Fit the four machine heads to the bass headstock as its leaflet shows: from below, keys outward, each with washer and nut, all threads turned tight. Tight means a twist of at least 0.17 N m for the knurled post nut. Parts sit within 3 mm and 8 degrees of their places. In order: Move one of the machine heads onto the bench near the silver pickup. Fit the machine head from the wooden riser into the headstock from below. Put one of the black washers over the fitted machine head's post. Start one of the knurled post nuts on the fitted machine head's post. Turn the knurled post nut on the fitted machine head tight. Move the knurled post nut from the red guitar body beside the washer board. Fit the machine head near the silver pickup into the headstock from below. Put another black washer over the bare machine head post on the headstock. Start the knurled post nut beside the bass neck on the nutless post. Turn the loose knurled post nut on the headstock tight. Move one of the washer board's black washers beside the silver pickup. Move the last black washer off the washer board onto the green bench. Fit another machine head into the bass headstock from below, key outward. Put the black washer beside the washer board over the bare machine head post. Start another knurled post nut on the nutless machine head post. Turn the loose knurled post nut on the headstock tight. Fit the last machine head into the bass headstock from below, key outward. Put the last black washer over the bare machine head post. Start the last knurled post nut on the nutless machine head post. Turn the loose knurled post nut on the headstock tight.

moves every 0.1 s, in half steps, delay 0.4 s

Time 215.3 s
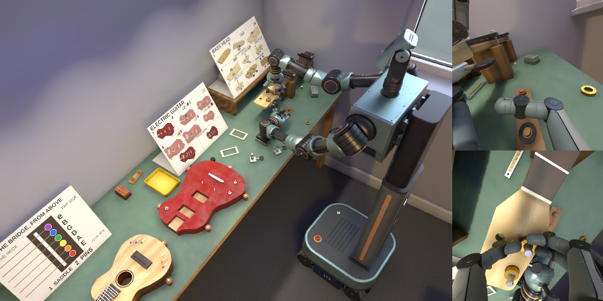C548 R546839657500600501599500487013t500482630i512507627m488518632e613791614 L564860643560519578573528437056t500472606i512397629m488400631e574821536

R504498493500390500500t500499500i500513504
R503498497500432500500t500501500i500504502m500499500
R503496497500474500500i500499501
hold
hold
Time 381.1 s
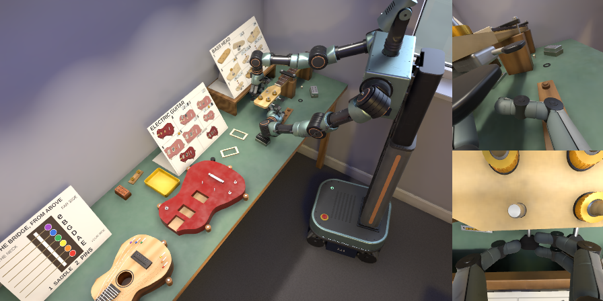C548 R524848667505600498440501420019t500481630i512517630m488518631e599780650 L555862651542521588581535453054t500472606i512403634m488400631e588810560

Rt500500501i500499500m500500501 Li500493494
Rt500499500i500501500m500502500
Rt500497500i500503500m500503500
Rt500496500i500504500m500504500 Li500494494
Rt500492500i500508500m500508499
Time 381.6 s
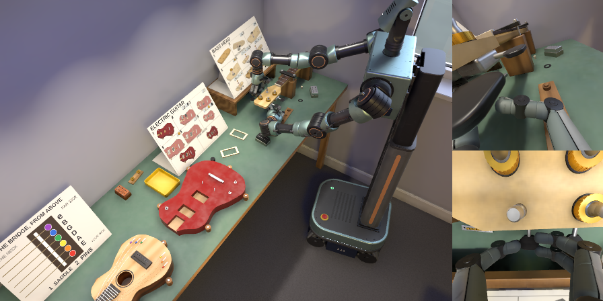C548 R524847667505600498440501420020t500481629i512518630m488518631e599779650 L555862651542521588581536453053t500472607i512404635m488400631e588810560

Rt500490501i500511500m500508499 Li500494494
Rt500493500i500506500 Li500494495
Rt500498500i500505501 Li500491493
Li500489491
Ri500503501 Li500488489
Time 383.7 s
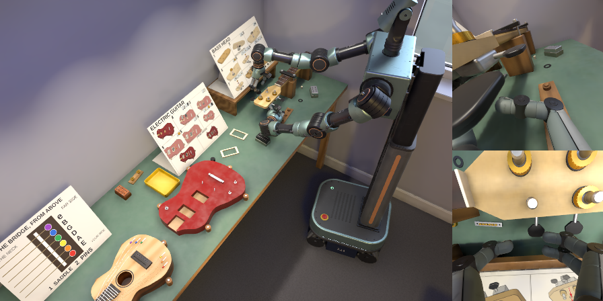C548 R526840672502600501435502424042t500470630i512529631m488529631e601784651 L555862651542521588580537453055t500472607i512400631m488400631e588810560

R517450442481502527500 Li500493494
R527446443479498525500 Li500494494
R538448447479496525500
R555456453482494524500
R572468460485492520500 Li500494494
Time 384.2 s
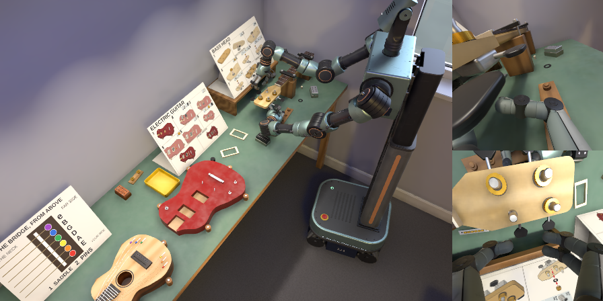C548 R526832663478597491431478431042t500470630i512529631m488529631e610798646 L555862651542521588580537453055t500472607i512400631m488400631e588810560

R588490474491490514500
R601520495498490506500
R600548516506492496500
R593570532511494487500
R579580542514494482500
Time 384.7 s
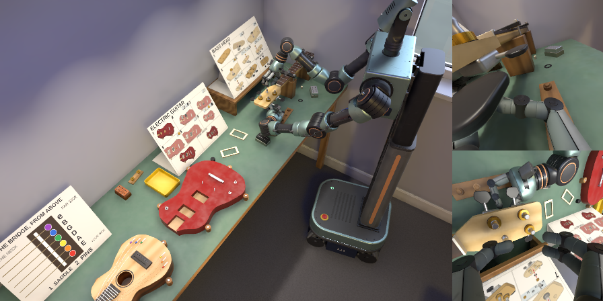C548 R539821651460588474441454433042t500470630i512529631m488529631e622812640 L554861651542521588580536453054t500472607i512401633m488400631e588810560

R574586549518496478500
R573586555519496475500
R571582559519496473500
R567574560519498475500
R564570556518498476500
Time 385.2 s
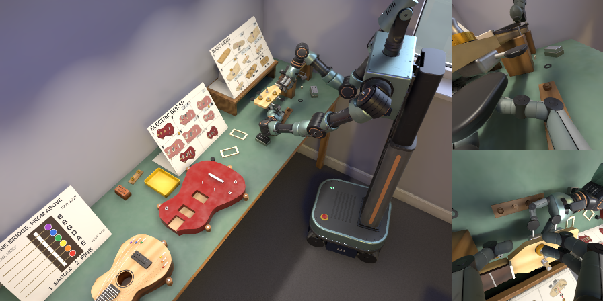C548 R562837658468593479443464427042t500470630i512529631m488529631e642823642 L555861651542521588581536453055t500472607i512401632m488400631e588810560

R554554547515498480500
R548542539512498483500
R537530529511498487500
R525518519507498492500
R515510511504500495500
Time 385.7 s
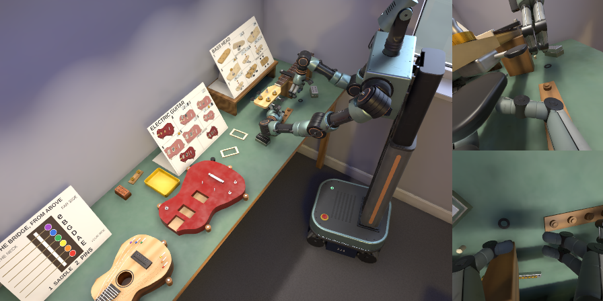C548 R580858673491599494439489421042t500470630i512529631m488529631e655826649 L555861651542521588581536453055t500472607i512401632m488400631e588810560

hold
hold
hold
hold
hold
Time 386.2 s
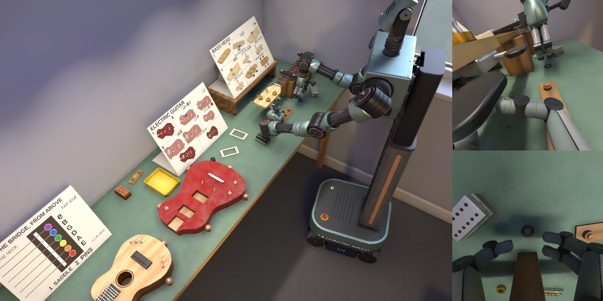C548 R588865680500600500440500420042t500470630i512529631m488529631e660827652 L555861651542521588580536453055t500472607i512401632m488400631e588810560

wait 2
R503514497
R504532495
R504538495
R503536497
R503528499502500501500
R503516499
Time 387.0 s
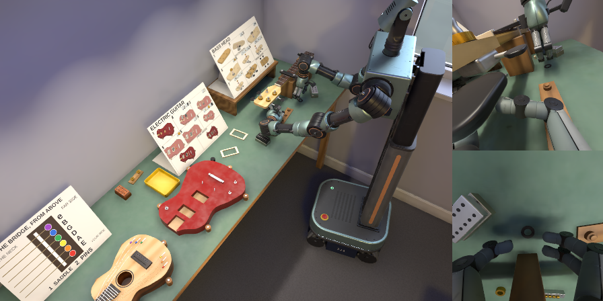C548 R587867680500600500440500420042t500470630i512529631m488529631e660827651 L555861651542521588580536453055t500472607i512401632m488400631e588810560

R503506499
hold
hold
Rt500505500i500495500m500495500
hold
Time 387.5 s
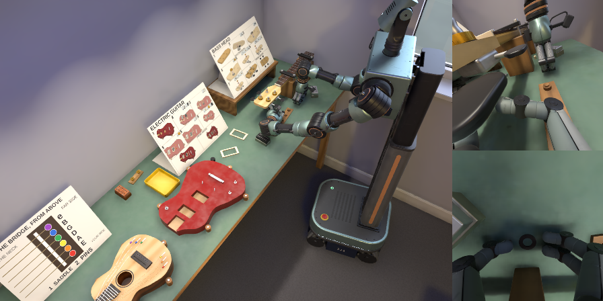C548 R588875679500600500440500420042t500470630i512529631m488528631e661827649 L555861651542521588581536453055t500472607i512401632m488400631e588810560

Ri500495500m500495500
Rt500503500i500495500m500495500
Ri500495500m500495500
Rt500502500i500495500m500495500
Rt500503500i500495500m500495500
Rt500504500i500495500m500495500
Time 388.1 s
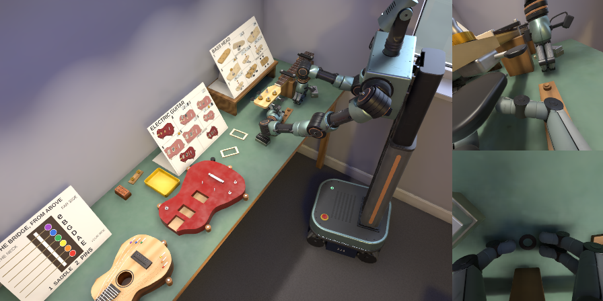C548 R588875680500600500440500420032t500475630i512524630m488523630e661827649 L555861651542521588581536453055t500472607i512401632m488400631e588810560

Rt500504500i500495500m500495500
Rt500504500i500495500m500495500
Rt500504500i500495500m500495500
Rt500501499i500499499m500499499
Rt500503498i500498498m500498498
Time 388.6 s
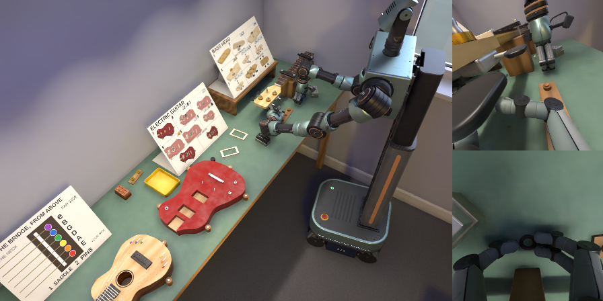C548 R588875680500600500440500420021t500479630i512516630m488516630e661827649 L555861651542521588581536453055t500472607i512401632m488400631e588810560

hold
Rt500505498i500497499m500496499
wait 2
R501490496
R503480497
R503466499
R503456499
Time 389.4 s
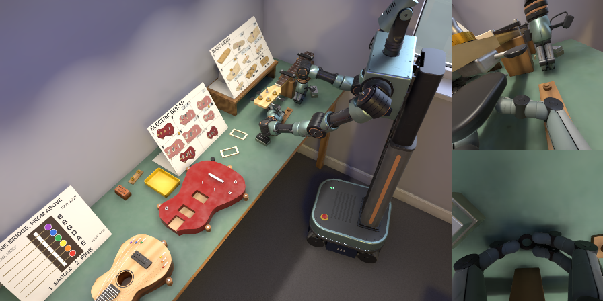C548 R588875680500600500440500420018t500480630i512515631m488514631e661827649 L555861651542521588581536453055t500472607i512401632m488400631e588810560

R501454498
R499458496499500502500
R490468484496498505500
R477470467492496510500
R460460447488494517500
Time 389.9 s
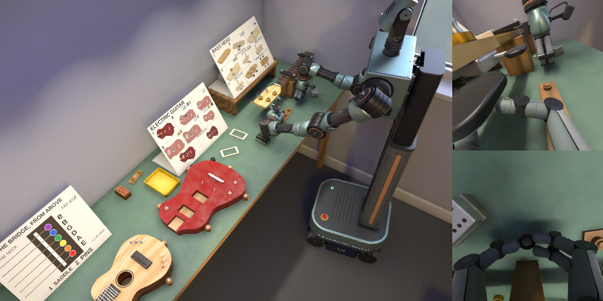C548 R588869679500600500440500420018t500480630i512515631m488514631e661827650 L555861651542521588580536453055t500472607i512401632m488400631e588810560

R450450435484494522500
R443438431483492526500
R441428430484492529500
R440420439488494530500
R439412447490496530500
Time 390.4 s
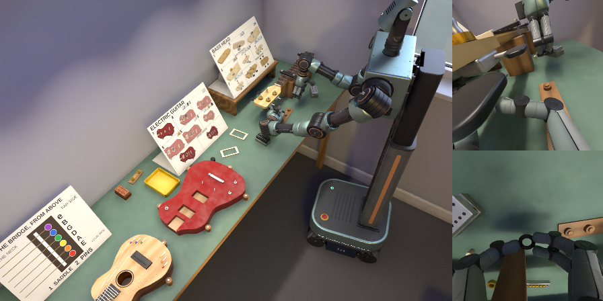C548 R582860673492600495442492419018t500480630i512515631m488514631e657827648 L555861651542521588581536453055t500472607i512401632m488400631e588810560

R436404463494498532500
R435402479498500531500
R434406504505506529500
R434414529511512525500
R433430556518518514500
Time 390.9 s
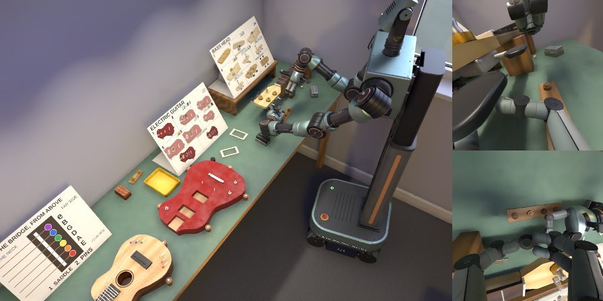C548 R566841657468593482452468418018t500480630i512515631m488514631e648825639 L555861651542521588580536453055t500472607i512401632m488400631e588810560

R435446576523522506500
R443466585523522495500
R453488581521520486500
R461508567518518478500
R466522546512512470500
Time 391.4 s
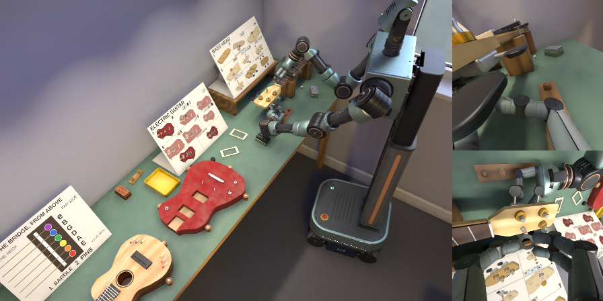C548 R547818661447585491454463419018t500480630i512515631m488514631e633819639 L555861651542521588580536453055t500472607i512401632m488400631e588810560

R474536515503506465500
R481544481497498463500
R491548451491492461500
R496542434488488465500t500504499i500496498m500495497
R503534432488488471500
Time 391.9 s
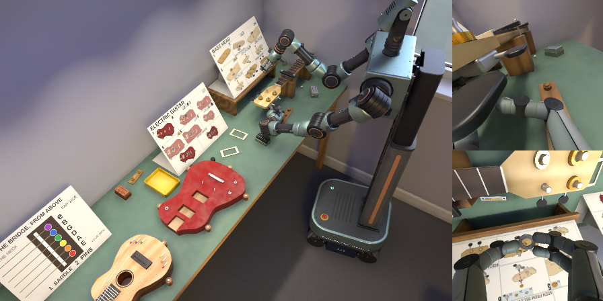C548 R534817681462591514437485423018t500480630i512515631m488514631e618807648 L555861651542521588580537453055t500472607i512401632m488400631e588810560

R506522441490490480500
R505512458492492487500
R505506470494494492500
hold
R504498495
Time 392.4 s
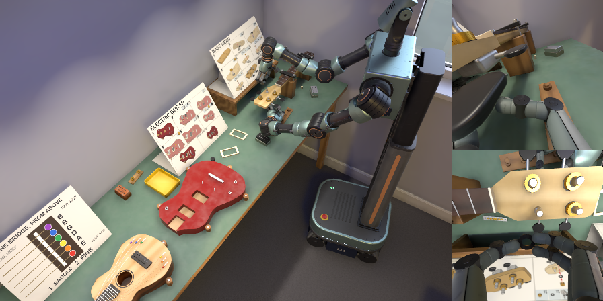C548 R531829669493600505440500420018t500479631i512514631m488514631e608797644 L555861651542521588580537453055t500472607i512401632m488400631e588810560

R504498499500500500500
hold
hold
R503496499
hold
Rt500505497i500498499m500497498
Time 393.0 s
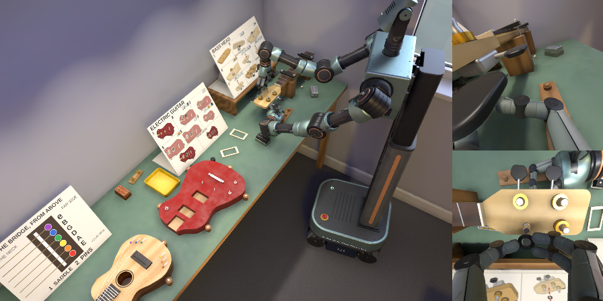C548 R532831662500600501444500417018t500479631i512514630m488514630e607795642 L555861651542521588580537453055t500472607i512401632m488400631e588810560

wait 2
R511502491505500497500
R518508485508500494500
R516510484508500496500
R512510489505500497500
R508510494
R505512497
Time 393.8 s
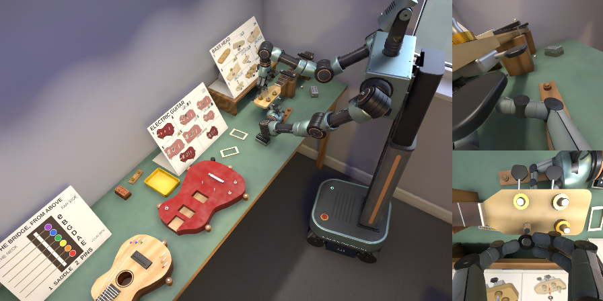C548 R533831662501600502444502417018t500479630i512514630m488514630e607795641 L555861651542521588580537453055t500472607i512401632m488400631e588810560

R504518499
R504520499
R503518497
R503512497
hold
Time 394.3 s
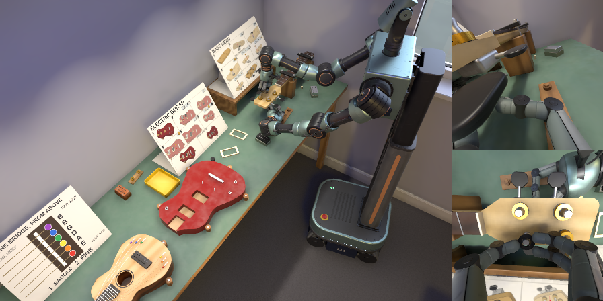C548 R535835660503600506444506417018t500479630i512514630m488514630e608797638 L555861651542521588580537453055t500472607i512401632m488400631e588810560

hold
hold
hold
hold
hold
